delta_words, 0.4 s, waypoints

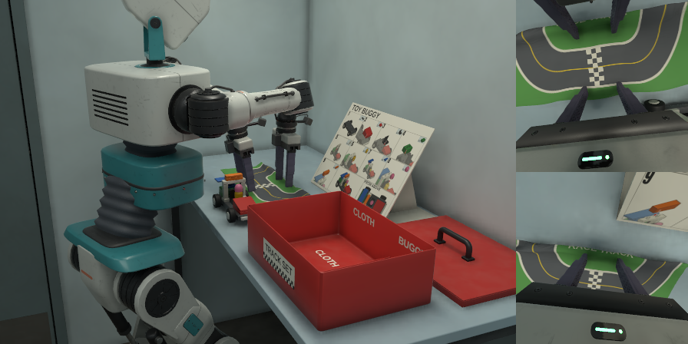R 84 578 1721, -3 100 -2, 36 0 -93, 70. L -39 576 1675, 16 99 7, 37 0 -93, 70. Base. Camera 1375, 0 30 95, 100 1 0

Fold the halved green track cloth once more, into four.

R down 5 tipaway 0 L down 5 tipaway 0 B500500500
